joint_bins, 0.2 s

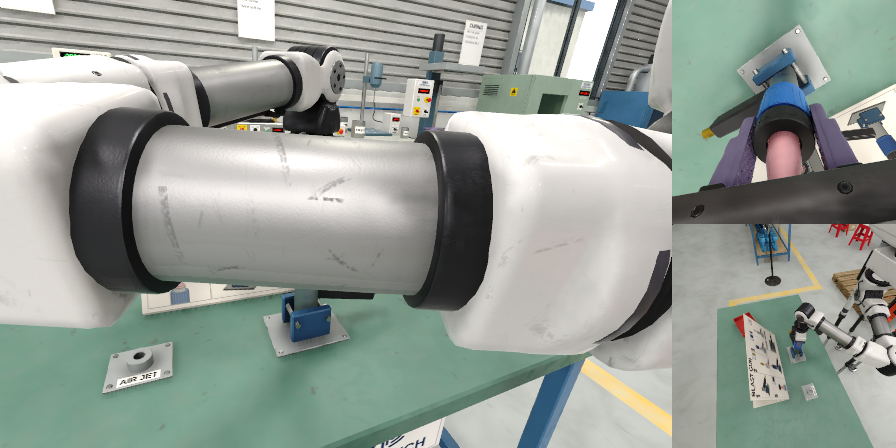R joints -69 89 80 125 85 98 150, 628 45 165, 0 -1 -100, 44 90 0, 45. Torso joints 650. Base. Camera 218 242 373, 80 -47 -37, -49 -87 6

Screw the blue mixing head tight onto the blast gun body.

129 127 128 127 128 129 154 135 129 128 128 128
